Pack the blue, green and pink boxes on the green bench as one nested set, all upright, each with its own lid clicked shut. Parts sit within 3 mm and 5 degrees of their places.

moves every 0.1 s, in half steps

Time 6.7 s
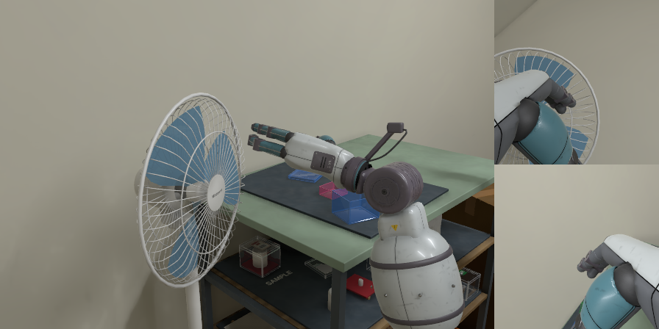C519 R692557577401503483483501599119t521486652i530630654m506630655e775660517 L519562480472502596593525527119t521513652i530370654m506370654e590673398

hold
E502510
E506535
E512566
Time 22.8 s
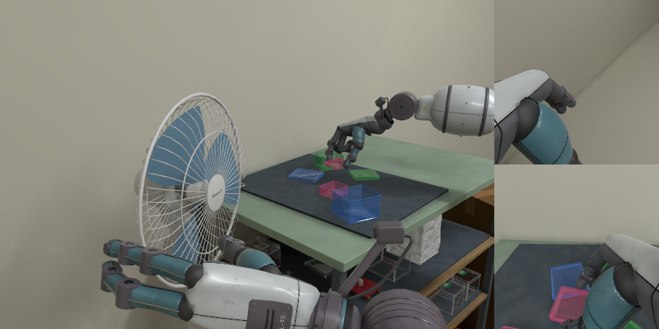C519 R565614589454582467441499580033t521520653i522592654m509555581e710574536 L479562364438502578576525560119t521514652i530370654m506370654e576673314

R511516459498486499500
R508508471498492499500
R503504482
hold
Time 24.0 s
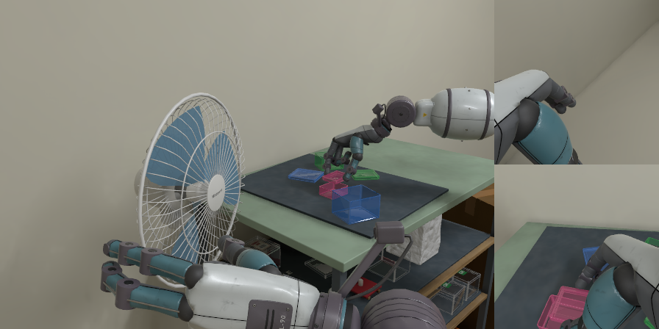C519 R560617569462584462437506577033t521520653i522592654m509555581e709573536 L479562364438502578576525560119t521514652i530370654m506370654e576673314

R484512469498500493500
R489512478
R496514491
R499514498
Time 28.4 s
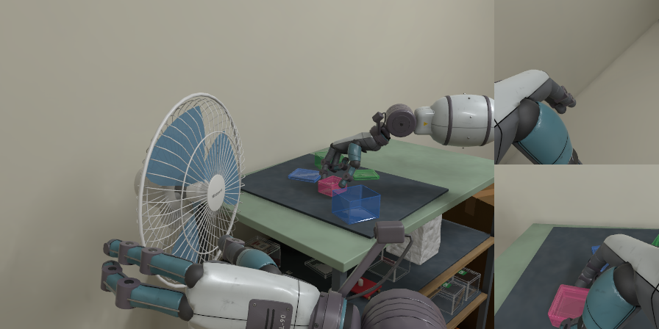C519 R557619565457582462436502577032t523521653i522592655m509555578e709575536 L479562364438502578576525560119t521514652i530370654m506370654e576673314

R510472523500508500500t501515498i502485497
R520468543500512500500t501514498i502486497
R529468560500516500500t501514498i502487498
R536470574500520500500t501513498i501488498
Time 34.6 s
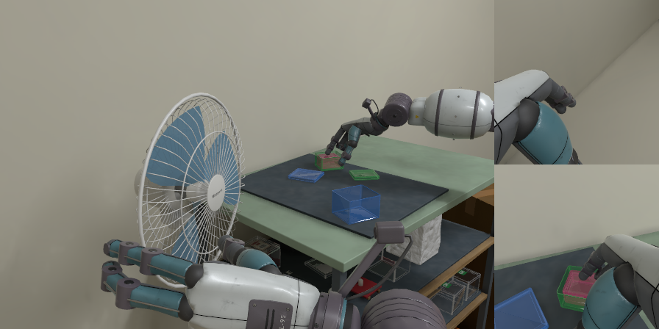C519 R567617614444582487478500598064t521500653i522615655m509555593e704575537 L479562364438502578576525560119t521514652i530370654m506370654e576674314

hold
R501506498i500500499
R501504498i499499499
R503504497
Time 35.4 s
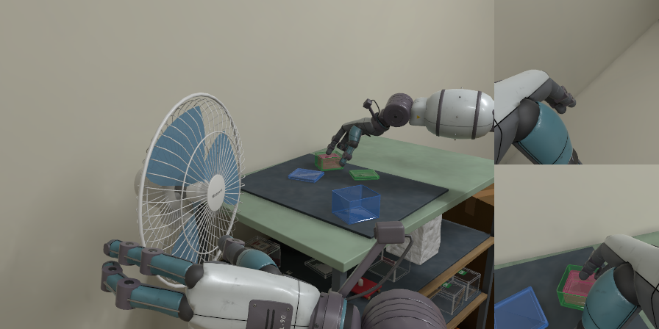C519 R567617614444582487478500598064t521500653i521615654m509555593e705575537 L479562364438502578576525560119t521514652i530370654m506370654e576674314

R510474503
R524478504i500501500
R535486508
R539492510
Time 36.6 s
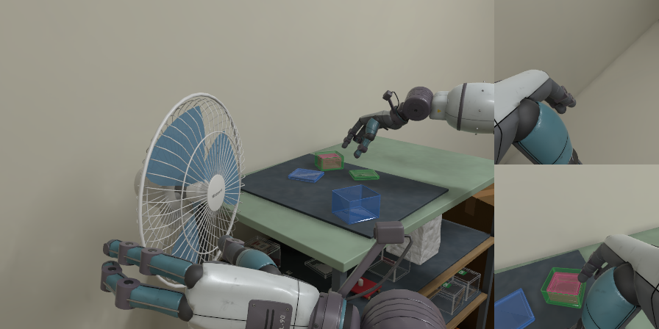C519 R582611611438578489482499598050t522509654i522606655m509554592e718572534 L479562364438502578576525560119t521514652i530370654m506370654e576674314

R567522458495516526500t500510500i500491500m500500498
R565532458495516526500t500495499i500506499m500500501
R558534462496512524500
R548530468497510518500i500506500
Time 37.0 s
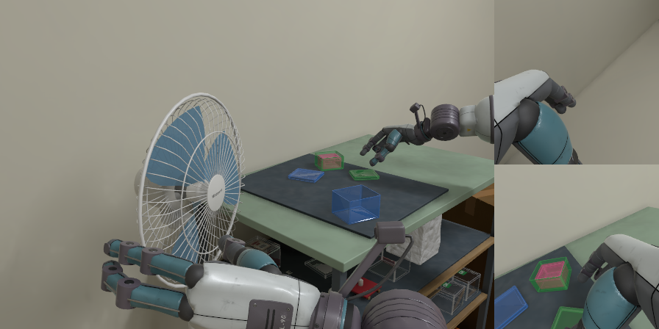C519 R593616604426567495493500600053t522508653i522609654m509554592e736567527 L479562364438502578576525560119t521514652i530370654m506370654e576674314

R536522475499506512500
R526514482498502506500
R513508491
R505504497
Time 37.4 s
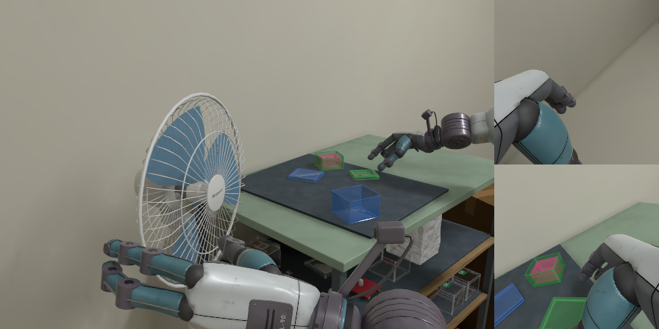C519 R598619600422563497496500600056t522506653i522611655m509554592e742564523 L479562364438502578576525560119t521514652i530370654m506370654e576674314

hold
hold
hold
hold
R484512500
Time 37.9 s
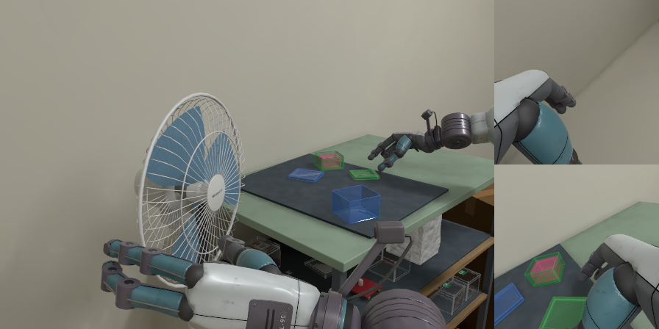C519 R598619600422563496495500600056t522506653i522611655m509554592e742564523 L479562364438502578576525560119t521514652i530370654m506370654e576674314

R467524499
R459536499500498500500
R463536500
R473526499
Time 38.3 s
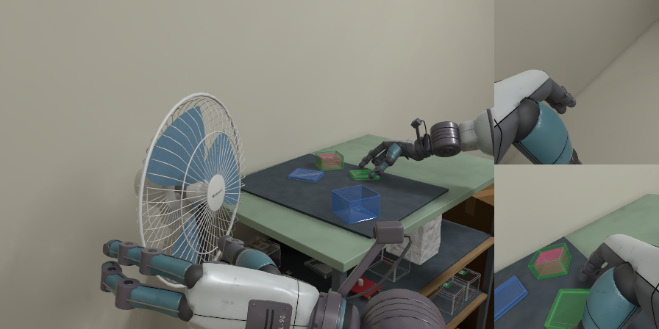C519 R590626600423563496494500600056t522506653i522611655m509554592e736567526 L479562364438502578576525560119t521514652i530370654m506370654e576674314

R485514500
R494506500
hold
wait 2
R501504498t500507501i500498500
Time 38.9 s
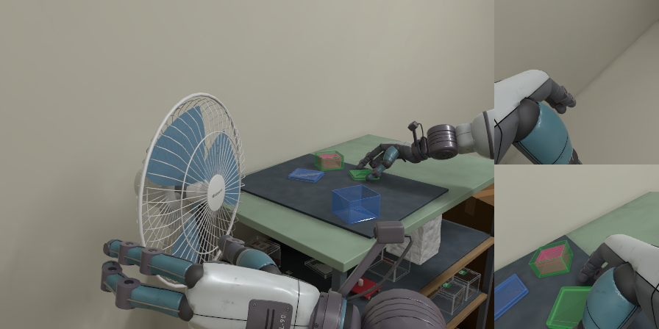C519 R589627600422563496495500600056t522506653i522611655m509554592e734568527 L479562364438502578576525560119t521514652i530370654m506370654e576674314

R501506498t500510501i500494500
Rt500513501i500491500
Rt500511500i500489500
Rt499509500i500489500
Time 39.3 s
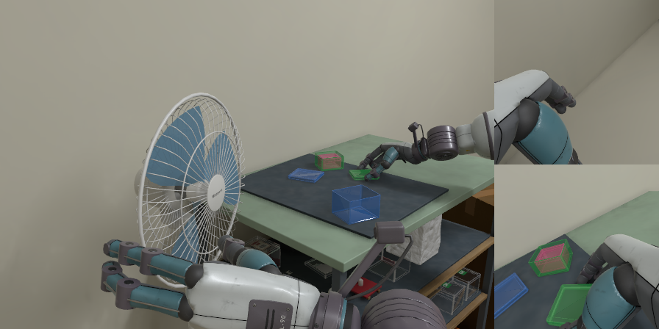C519 R589628600422563496495500600042t522516654i521603655m509554592e734568527 L479562364438502578576525560119t521514652i530370654m506370654e576674314

Rt499498500i500499500
R499504502t499502499i500496500m500500498
Ri501496500m500499496
R500506500t499506499i501495499
R500504500i500494500m500500496
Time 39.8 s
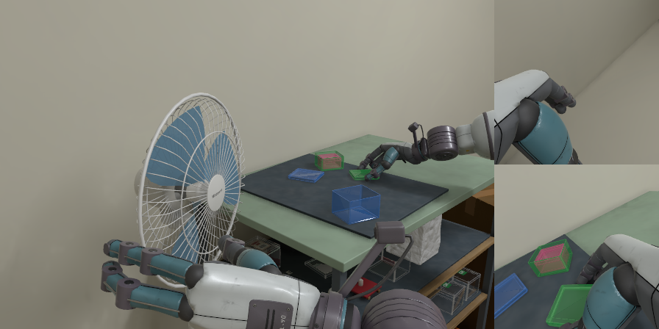C519 R589628600422563496495500600042t523515653i522602655m509553589e734568528 L479562364438502578576525560119t521514652i530370654m506370654e576674314

R500492500i500494500m500500496
R499478502t499506500m500500496
R500460506t500507500m500500496
R498448514500498500500
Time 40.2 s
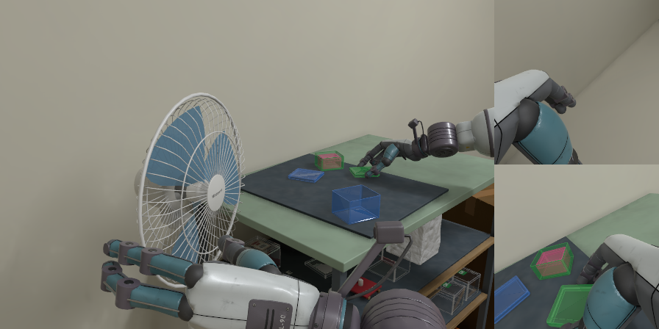C519 R589624601422563496495500600042t522515653i521602655m509554584e735568527 L479562364438502578576525560119t521514652i530370654m506370654e576674314

R496438536500494500500m500501497
R492436558500490500500
R492446583500488500500
R490460597500488500500
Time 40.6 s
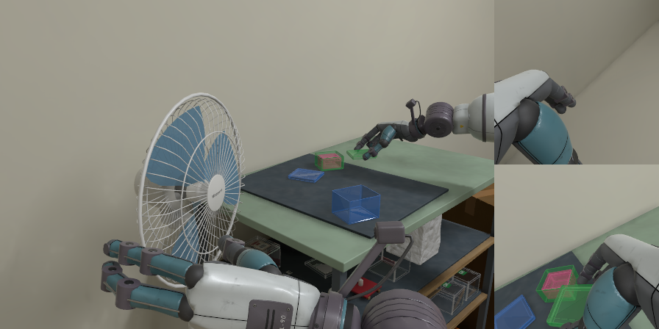C519 R588612611423563491488500599042t522516653i521602655m509555582e731569529 L479562364438502578576525560119t521514652i530370654m506370654e576674314

R489480603502488501500e434518530
R489494601502488501500e426516528
R491506587502490501500
R494516569
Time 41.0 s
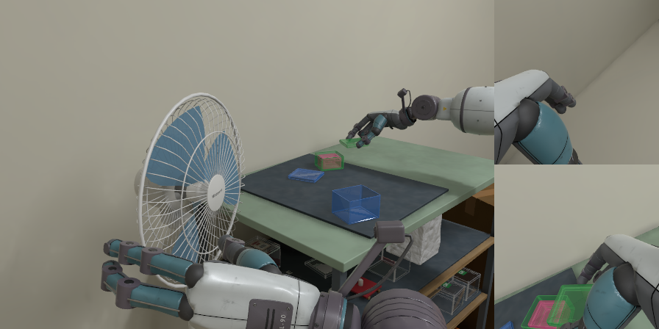C519 R586609631424563483479500598042t522516653i521602655m509555582e716572534 L479562364438502578576525560119t521514652i530370654m506370654e576673314

R495518550500498500500
R497514534
R500510516
hold
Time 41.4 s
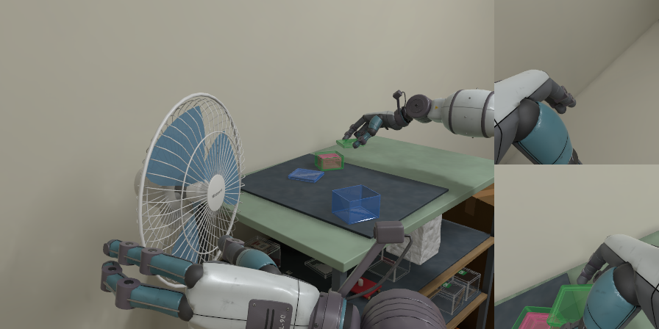C519 R585612638424563482478501597042t522516653i521602655m509555582e709575536 L479562364438502578576525560119t521514652i530370654m506370654e576673314

R500500500502502499500
hold
hold
R486502492
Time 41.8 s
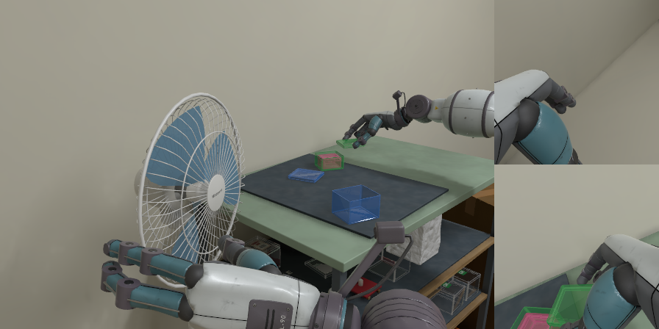C519 R585612638424563483478500598042t522516653i521602655m509555582e709575536 L479562364438502578576525560119t521514652i530370654m506370654e576673314

R472500482498500499500
R456500471497498497500
R449500467
R443502466497500495500
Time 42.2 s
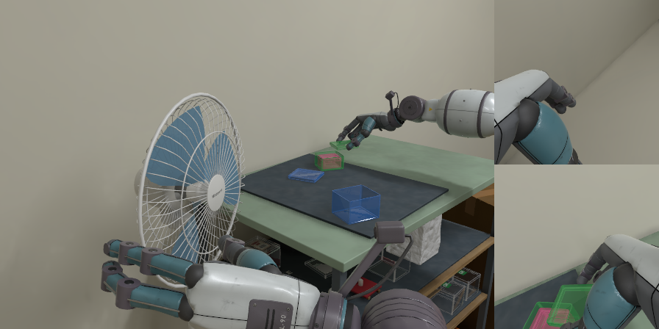C519 R577612633425564482478501597042t522516653i521602655m509555582e706575537 L479562364438502578576525560119t521514652i530370654m506370654e576673314

R445504466495500495500
R450506470
R461508475497500497500
R474508482
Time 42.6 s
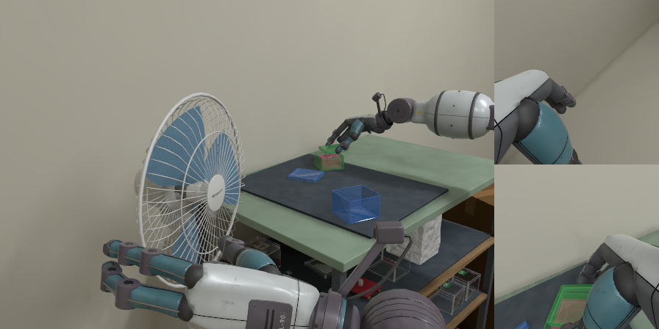C519 R567614627427566480478505597042t522516653i521602655m509555582e702576538 L479562364438502578576525560119t521514652i530370654m506370654e576673314

R482508489
R491512494
R497514497
R499510502
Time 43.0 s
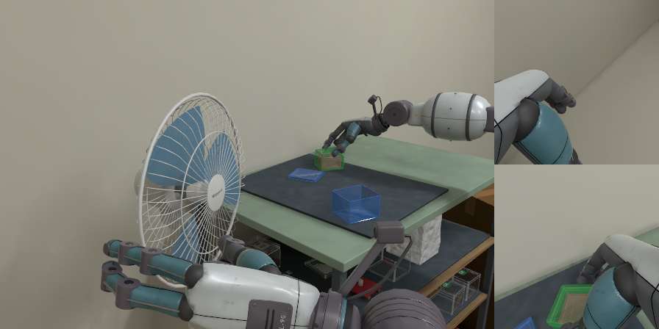C519 R565615625427566480478505597042t522516653i521602655m509555582e700576538 L479562364438502578576525560119t521514652i530370654m506370654e576673314

R496504505
R495500505
R495502503t501506500m500501499
R498502501501500502500e502494499
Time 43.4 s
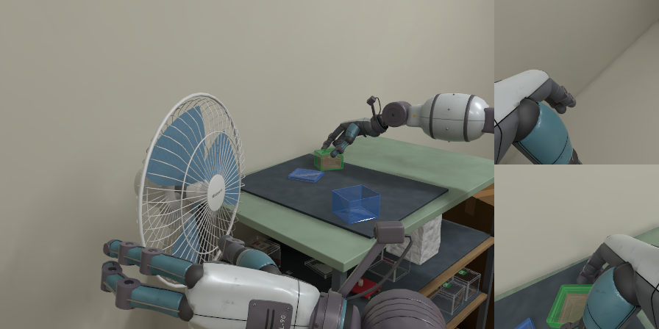C519 R564616626427566480478505597042t522516653i521602655m509555581e699577538 L479562364438502578576525560119t521514652i530370654m506370654e576673314

R500504500505500505500
R502504499505500505500
R502506499505500505500
R502506501503500505500
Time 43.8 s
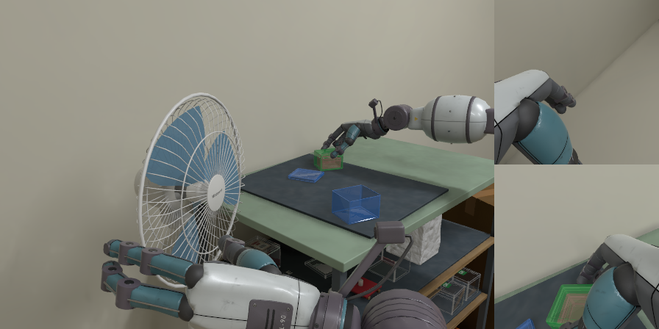C519 R564617626425564482478502598042t522516654i521602655m509556581e701576538 L479562364438502578576525560119t521514652i530370654m506370654e576673314

hold
hold
hold
R498508499
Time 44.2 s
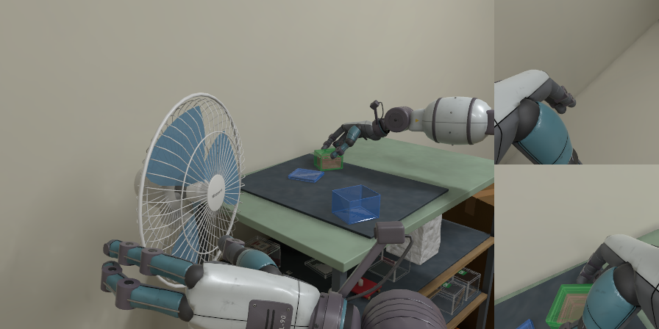C519 R564617626424563482478501598042t523516654i521602655m509556581e701577538 L479562364438502578576525560119t521514652i530370654m506370654e576673314

R498510499
R498510499
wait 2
R500512500t499514499i501486499m500500501
R500518500t500525496i503475496
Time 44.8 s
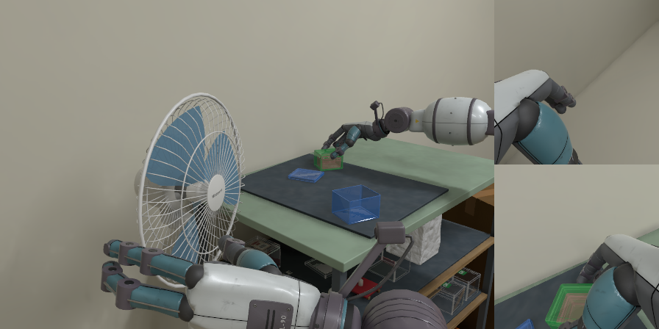C519 R564618626424563483478500598042t524516654i522602655m509555581e701577538 L479562364438502578576525560119t521514652i530370654m506370654e576673314

R498524499t501534493i504466494
R498530501m500500499
R498534501t500534493i504466493
R498538501m500501498
